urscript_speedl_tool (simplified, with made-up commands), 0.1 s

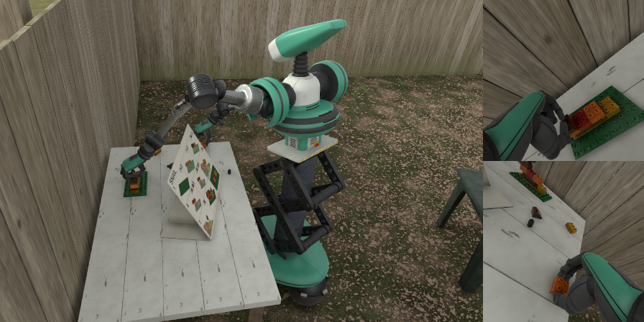R -155 981 1619, -1 100 0, -98 -1 -18, 26, tips 15 23 124, 24 63 125, 6 65 126, -10 43 56, -22 42 51. L -410 931 1226, -1 100 0, 98 1 18, 0, tips 17 -37 106, 19 -56 107, 6 -43 74, -10 -40 66, -21 -39 59. Base. Camera 1001, 3 55 83, 100 -5 0

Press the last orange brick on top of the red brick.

right: speedl(in_tool([0.005, -0.026, -0.090, 0.00, 0.00, 0.00]), a=5)
right: rq_move(227)
right: set_thumb([0.000, 0.000, 0.000])
right: set_index([0.000, 0.000, 0.000])
right: set_middle([0.000, 0.000, 0.000])
right: set_ring([0.000, 0.000, 0.000])
right: set_little([0.000, 0.000, 0.000])
left: speedl(in_tool([-0.001, 0.000, -0.099, 0.00, 0.00, 0.00]), a=5)
left: rq_move(226)
left: set_thumb([0.000, 0.000, 0.000])
left: set_index([0.000, 0.000, 0.000])
left: set_middle([0.000, 0.000, 0.000])
left: set_ring([0.000, 0.000, 0.000])
left: set_little([0.000, 0.000, 0.000])
set_base([0.000, 0.000, 0.00])
